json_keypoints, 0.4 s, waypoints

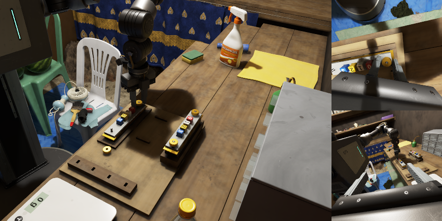R 364 -262 331, -4 98 -20, 100 3 -2, 110. L 452 293 59, 0 0 -100, 20 98 0, 32. Camera 1031 -273 655, -49 62 -61, 76 65 5
{"right": {"points": [368.4, -380.0, 354.9, 299.1, -264.6, 332.4, 429.0, -260.2, 330.4]}, "left": {"points": [451.8, 293.8, 179.4, 457.5, 318.9, 59.4, 447.1, 267.9, 59.5]}}

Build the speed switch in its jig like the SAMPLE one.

{"right": {"points": [368.4, -379.7, 355.1, 299.1, -264.3, 332.6, 429.0, -259.9, 330.5]}, "left": {"points": [452.4, 293.6, 179.1, 459.6, 300.2, 59.1, 445.5, 286.0, 59.1]}}
